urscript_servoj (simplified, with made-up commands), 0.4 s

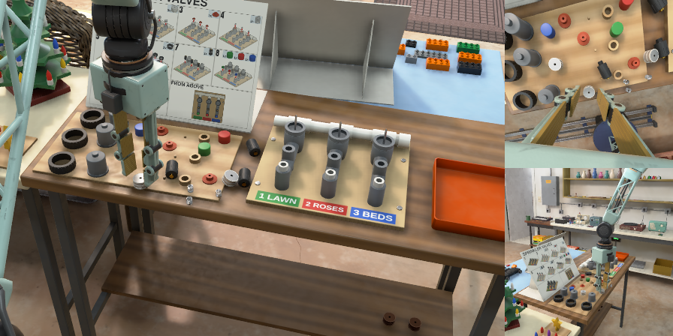R joints 16 48 110 1 22 29, 732 -194 852, 0 0 -100, -71 -70 0, 46. Torso joints 177. Base. Camera -273 -190 1662, 75 -18 -63, -21 -98 3
servoj([0.2715, 0.8315, 1.9265, 0.0133, 0.3840, 0.5055])
rq_move(189)
set_torso([0.177])
set_base([0.000, 0.000, 0.0000])

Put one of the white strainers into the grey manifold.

servoj([0.2713, 0.8438, 1.9285, 0.0126, 0.3668, 0.5060])
set_base([0.000, 0.000, -0.0002])
